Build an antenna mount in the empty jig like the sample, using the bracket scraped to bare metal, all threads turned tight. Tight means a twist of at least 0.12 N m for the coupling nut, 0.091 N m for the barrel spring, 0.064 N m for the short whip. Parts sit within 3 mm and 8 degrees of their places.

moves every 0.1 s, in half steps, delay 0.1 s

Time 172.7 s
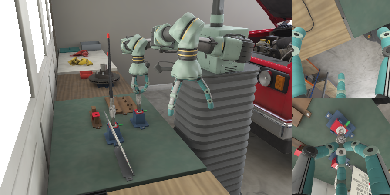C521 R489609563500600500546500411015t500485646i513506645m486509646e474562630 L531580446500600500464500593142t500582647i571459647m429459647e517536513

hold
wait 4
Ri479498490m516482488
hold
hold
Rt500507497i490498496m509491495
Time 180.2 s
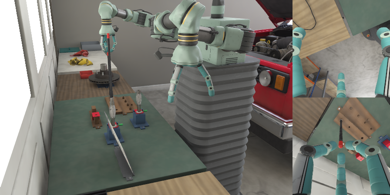C521 R439573647500600500544500410021t500481646i516509647m484509646e493530691 L531569446500600500464500593142t500582647i571459647m429459647e517525513

R503522498
hold
hold
hold
Rt500504500i496498499m503498500
Rt500505500i495497500m504498500
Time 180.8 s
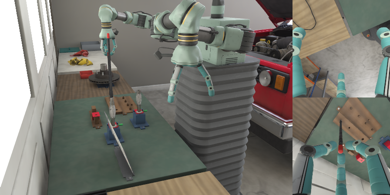C521 R439577647500600499544499410020t500482646i516509647m484509646e493532692 L531569446500600500464500593142t500582647i571459647m429459647e517525513

hold
Rt500505500i496498500m504497500
Rt500505500i495497500m504497500
Rt500505500i495497500m504497500
Rt500501500i497498500m502499500
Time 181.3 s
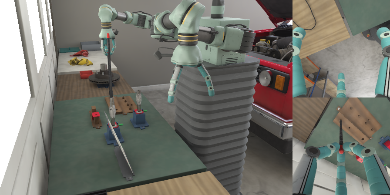C521 R439576647500600499544499410008t500489647i510506648m489506647e493532692 L531569446500600500464500593142t500582647i571459647m429459647e517525513

Rt500507496i490494493m510494494
Rt500515491i481489485m520489486
Rt500518489i478487482m523487483
Ri479488484m522488484
hold
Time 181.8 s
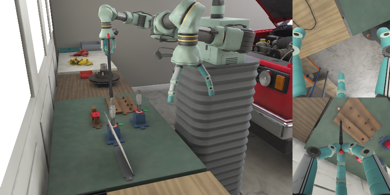C521 R439577647500600499544499410004t500490646i508505646m491505646e493532692 L531569446500600500464500593142t500582647i571459647m429459647e517525513

Rt500517490i479488484
Ri478488483m523487483
hold
Rt500518489i477487483
R503494501t500519488i477487482m524486481
R503480501i476486482
R503466498
R506452494503498501500
R509448492503496501500
R512448485502492499500
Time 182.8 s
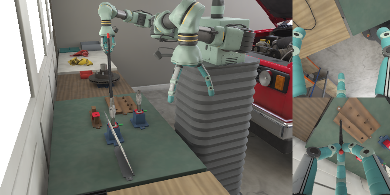C521 R440571646500600500545500411004t500490646i508504646m491505646e492528690 L531569446500600500464500593142t500582647i571459647m429459647e517525513

R517450475500488500500
R529450456500478500500
R541450438500468500500
R553448416500454500500
R563446398500446500500
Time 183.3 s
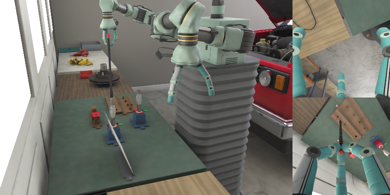C521 R445560638500600500559500419004t500490646i508504646m491505646e491521686 L531569446500600500464500593142t500582647i571459647m429459647e517525513

R570442387500440500500
R573442383500438500500
R573440380500436500500
R574442382499436498500
R574442382499436498500
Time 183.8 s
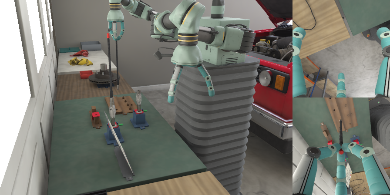C521 R460547611499600501590501457004t500490646i508504646m491505646e486510670 L531569446500600500464500593142t500582647i571459647m429459647e517525513

R573442383499438498500
R573442383500438500500
R574442385498438501500
R571444388498438501500
R567446393499440498500e511460391
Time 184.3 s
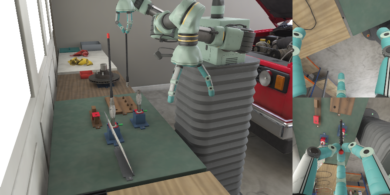C521 R476534584499600501600500506004t500490646i508504646m491505646e485498647 L531569446500600500464500593142t500582647i571459647m429459647e517525513

R559454406499448498500
R549466421499458498500
R537482443498470501500
R527498464498478501500
R515516483
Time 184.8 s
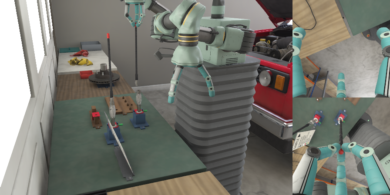C521 R488526564500600500591500541004t500490646i508504646m491505646e489492630 L531570445500600500464500593142t500582647i571459647m429459647e517525513

R507524496500494500500
R503520501
hold
hold
hold
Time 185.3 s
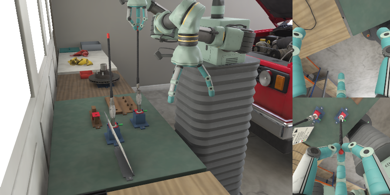C521 R489530562500600501589500545004t500490646i508504646m491505646e487494629 L531569446500600500464500593142t500582647i571459647m429459647e517525513

hold
hold
R502498506
R500498507
hold
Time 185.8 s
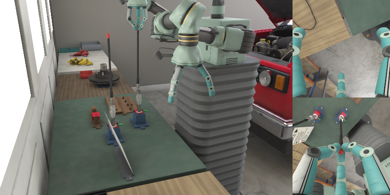C521 R489530563500600500589500545004t500490646i508504646m491505646e487494629 L531569446500600500464500593142t500582647i571459647m429459647e517525513

hold
hold
R507500500
R511502498
R511502498
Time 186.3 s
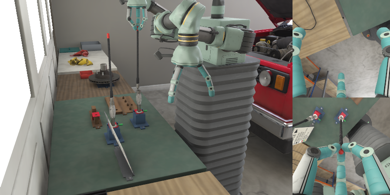C521 R489530563500600500590500545004t500490646i508504646m491505646e487494629 L531569446500600500464500593142t500582647i571459647m429459647e517525513

hold
hold
hold
R502500503
R500502504
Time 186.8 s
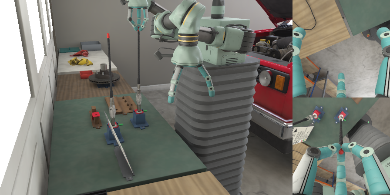C521 R490531562500600500589500545004t500490646i508504646m491505646e487495629 L531569446500600500464500593142t500582647i571459647m429459647e517525513

R500504504
R502506503
R502508503
R502508503
hold
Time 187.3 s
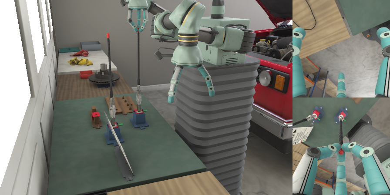C521 R490533563500600500589500545004t500490646i508504646m491505646e486496629 L531569446500600500464500593142t500582647i571459647m429459647e517525513

R502498503
hold
hold
R503498501
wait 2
R502498503500544500500
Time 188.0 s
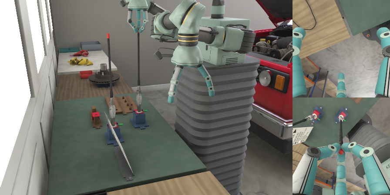C521 R490533563500600500589500545004t500490646i508504646m491505646e486496629 L531569446500600500464500593142t500582647i571459647m429459647e517525513

R499498503500590500500t499517490i478488484m523486483
R499498503498618501500t499516490i479489485m522487484
R499498503498624501500t499516491i479490486m521487485
R499498503500624500500t499515491i480490486m520488485
R499498503500624500500i481490487m520488486
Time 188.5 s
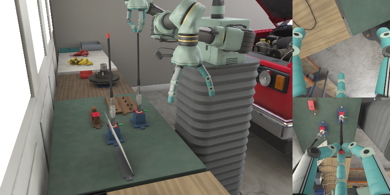C521 R489533563500600500593500463004t500490646i508505646m491505646e484499628 L531569446500600500464500593142t500582647i571459647m429459647e517525513

R501498502500624500500t499515492
R504498502500624500500
R504498502500624500500e497506495
R504498502500624500500e502498499
R502498503500624500500i482490488m519489487
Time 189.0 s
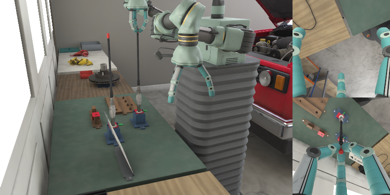C521 R489533563500600500520500402004t500490646i508505646m491505646e483501627 L531569446500600500464500593142t500582647i571459647m429459647e517525513

R502498503500624500500
R501498502500626500500
R501498502500618500500
R503498501500580500500
R504498502500538500500
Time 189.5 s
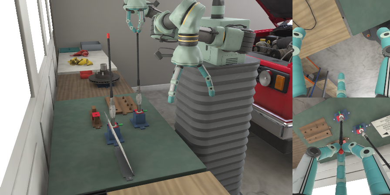C521 R489533563500600500434500425004t500490646i508505646m491505646e482504626 L531569446500600500464500593142t500582647i571459647m429459647e517525513

hold
hold
hold
R502498503500496500500t499511494i486493492m514491491
R502498503500490500500t500504498i495497497m505497497
R501498502500478500500t500499500i501500500m499500500e498506497
